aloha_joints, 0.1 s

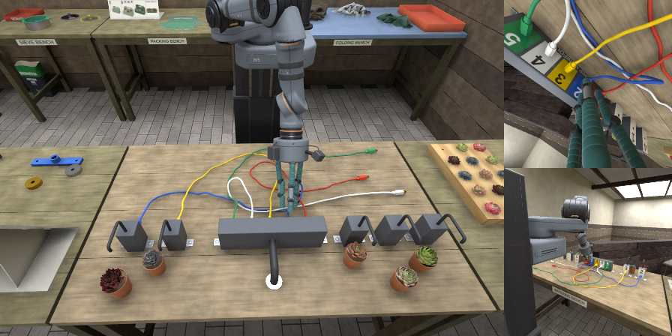R joints 53 -84 65 101 -138 26 -115, 631 58 86, 55 -1 -84, -83 2 -55, 28. Torso joints 905. Base. Camera 1082 -66 719, -69 2 -72, 3 100 0
[0.924, -1.459, 1.142, 1.760, -2.415, 0.458, -2.011, 0.22, 0.905, 0.000, 0.000, 0.000]

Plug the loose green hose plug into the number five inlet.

[0.923, -1.469, 1.068, 1.831, -2.387, 0.457, -2.027, 0.22, 0.905, 0.000, 0.000, 0.000]
